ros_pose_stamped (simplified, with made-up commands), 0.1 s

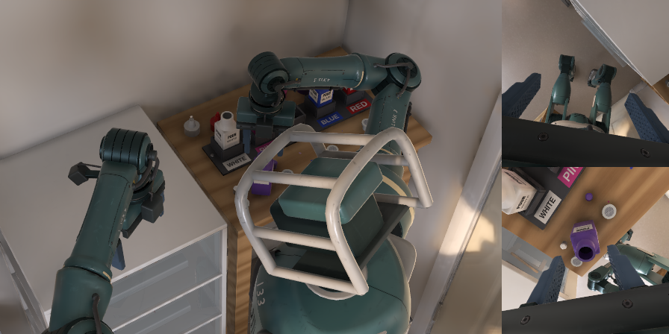R 298 -326 132, -1 0 -100, -94 -35 1, 56. L 348 58 274, 0 0 -100, 0 -100 0, 110. Base. Camera -120 653 1336, 27 -59 -77, -89 -45 3
right_pose: {position: {x: 0.2981, y: -0.3258, z: 0.1320}, orientation: {x: 0.823, y: -0.568, z: -0.002, w: 0.002}}
right_gripper: {position: 0.0563}
left_pose: {position: {x: 0.3477, y: 0.0579, z: 0.2741}, orientation: {x: 1.000, y: 0.000, z: 0.000, w: 0.000}}
left_gripper: {position: 0.1100}
base: {forward: 0.0000, left: 0.0000, turn_left: 0.000}

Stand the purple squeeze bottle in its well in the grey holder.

right_pose: {position: {x: 0.2979, y: -0.3264, z: 0.1321}, orientation: {x: 0.828, y: -0.560, z: -0.002, w: 0.002}}
base: {forward: -0.0002, left: 0.0001, turn_left: 0.000}
